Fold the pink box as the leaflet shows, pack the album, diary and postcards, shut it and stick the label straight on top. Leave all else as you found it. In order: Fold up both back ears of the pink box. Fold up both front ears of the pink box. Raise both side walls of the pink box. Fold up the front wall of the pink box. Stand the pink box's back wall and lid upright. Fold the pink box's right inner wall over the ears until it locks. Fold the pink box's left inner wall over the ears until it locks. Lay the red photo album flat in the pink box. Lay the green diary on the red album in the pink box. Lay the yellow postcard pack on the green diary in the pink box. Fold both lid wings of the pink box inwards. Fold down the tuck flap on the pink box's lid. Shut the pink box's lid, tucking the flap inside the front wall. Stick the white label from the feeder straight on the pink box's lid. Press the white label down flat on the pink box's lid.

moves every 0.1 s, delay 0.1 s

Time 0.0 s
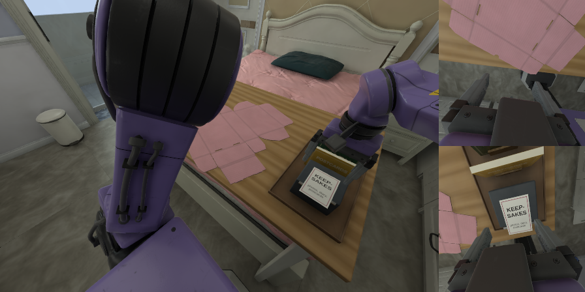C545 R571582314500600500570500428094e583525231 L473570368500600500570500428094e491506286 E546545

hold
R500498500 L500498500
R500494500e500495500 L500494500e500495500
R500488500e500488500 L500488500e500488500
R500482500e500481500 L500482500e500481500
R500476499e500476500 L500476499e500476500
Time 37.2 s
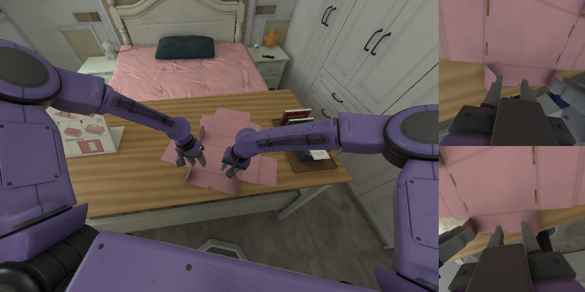C553 R517643332481598506594520474040e587545290 L473644344519598495595480474040e420529307 E510553

R571504508498500494500e539503482 L441503544502500506500e478514501
R571506507498500495500e538505481 L441505542502500506500e479517502
R572508506499500495500e535506480 L441507541502500505500
R570513505499500496500e533511481 L442512540501500505500
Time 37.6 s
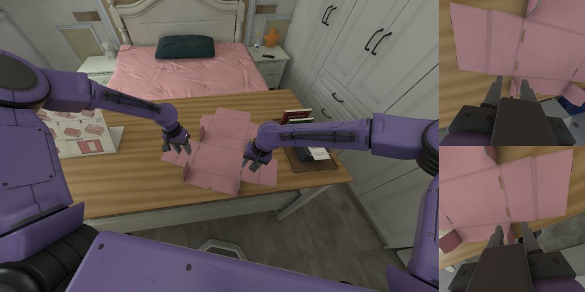C553 R540645335486599504595514474040e600546284 L454645358513599497595486474040e413534307 E510553

R569519505e530513482 L443518539
R565526504499500498500e529519483 L444526537
R560530503 L448529533
R543523501 L463523523
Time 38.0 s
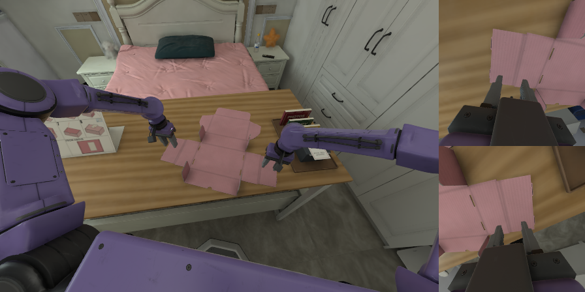C553 R559651336489599503596512474040e610552278 L438651369511599496596489474040e408545310 E510553

hold
R508504500
hold
L500500500
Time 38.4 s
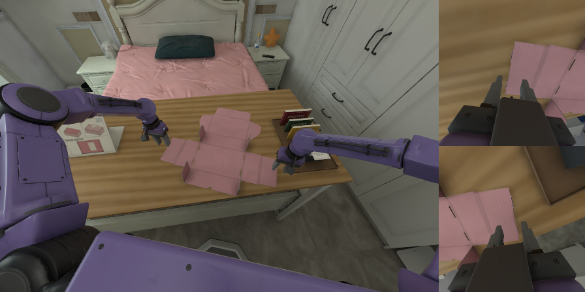C553 R568655336489599503596511474040e612554276 L430655373510599497596489474040e407549311 E510553

R500500500
hold
R500502500 L500503500
R499516502 L502517501
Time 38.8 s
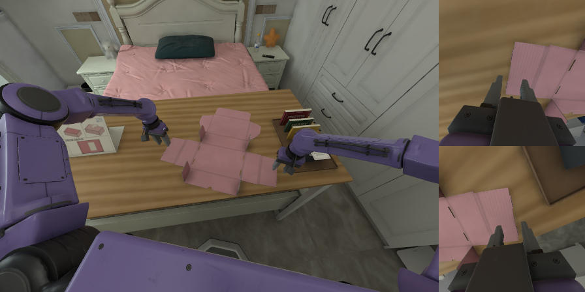C553 R568656336489599503596511474040e612554276 L430655373510599497596489474040e407549311 E510553

R498530503500499499500 L503531502
R497533504 L504534502
R496525503e493516510 L505527501
R493513503 L508514499501500500500
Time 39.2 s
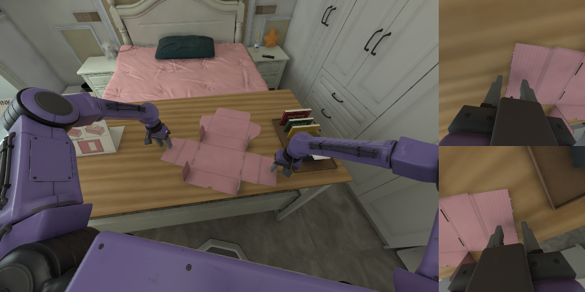C553 R567664337490599503596510475040e609559280 L431664374510599497596489474040e410555314 E510553

R491505502 L510505497
R489501502 L512501496
R488501503 L511501497
R491500503 L508501499
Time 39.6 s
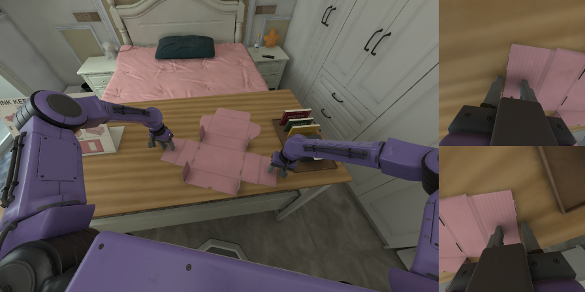C553 R565666338491600503596510475041e607560283 L434666374510599498596490474040e412555316 E510553

R494500502 L505500499
R496498502 L503498500
R496496501 L503496500
R496491501 L503492500
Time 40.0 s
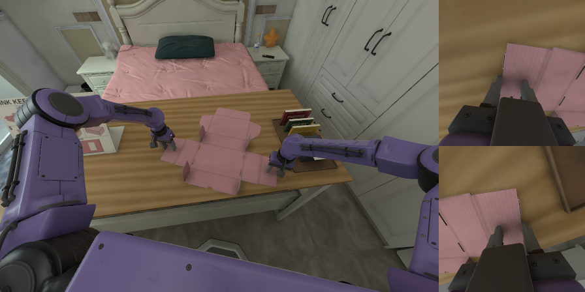C553 R564666338491600503596509475041e606559283 L435666373509600498596491474042e412554315 E510553

R495486501 L504487498
R492478502 L508479497
R488472503 L512472496
R482469504e498486498 L518469495
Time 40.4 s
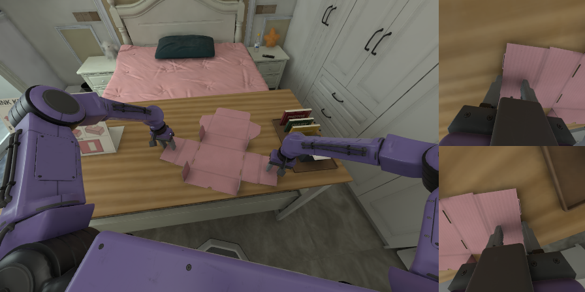C553 R563661339491600503596509474042e606556282 L436661373509600498596491474042e412550314 E510553

R477470506 L523470494
R472474507 L528475493e504482495
R468478508 L531480492e506485496
R465485509 L534486491e509488498
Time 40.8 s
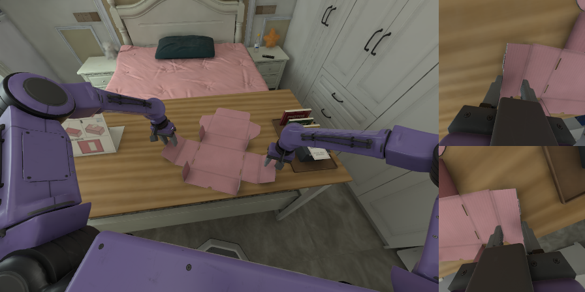C553 R557651341492600503596509474042e603551283 L442651372508600498596492474042e414542312 E510553

R463491510500500502500 L536492490e512490500
R462498510 L537498490e515493503
R463504510 L537504490e517497505
R464510510 L536511490e518502507
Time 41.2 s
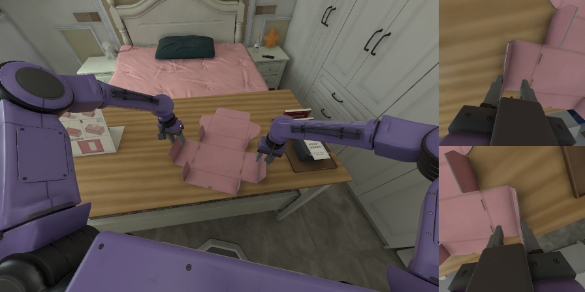C553 R545647344491600503596509474040e596550288 L453647369509600499596491474040e419539313 E510553

R469512508 L531513491
R485502504 L514502496
R506488499 L494488501
R531482492500500499500e524488484 L469482508500500501500
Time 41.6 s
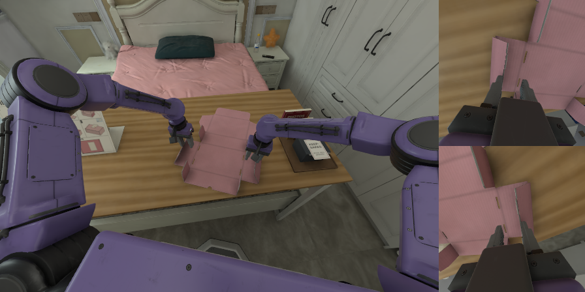C553 R537648345491600502596510474040e592551290 L462648366509600498596490474040e422538313 E510553

R549484487500500497500e533487477 L452484512501500503500
R560497483499500495500e535493476 L440497515501500505500
R561509484498500494500e530498479 L440509516502500506500
R545521489498500494500e517505490 L454521512501500506500
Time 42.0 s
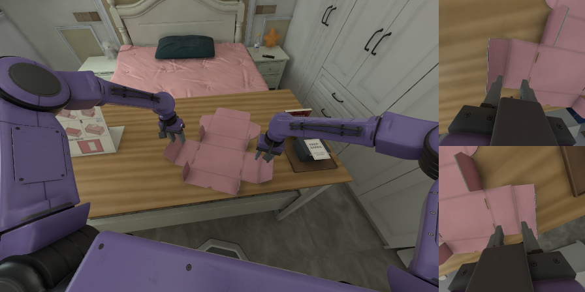C553 R555645341495600502596506474040e602548283 L444645371506600499596494473040e415539311 E510553

R524526494498500494500e502509502 L475526507502500506500
R499521500 L501521500
R482511504499500497500 L519511495501500503500
R471503507 L530503492
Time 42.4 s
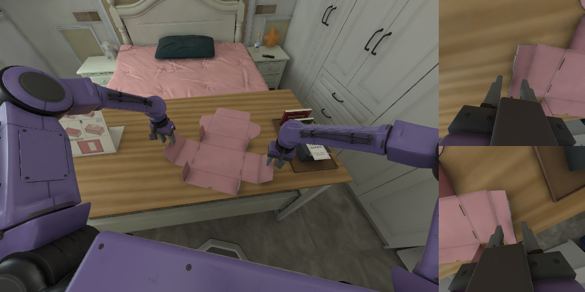C553 R560651339499600500597501474040e601550284 L439652372501600500596499473040e417541312 E510553

R469500507 L532500491
R477500506 L523500494
R487501503500500500460 L513501496500500500460
hold
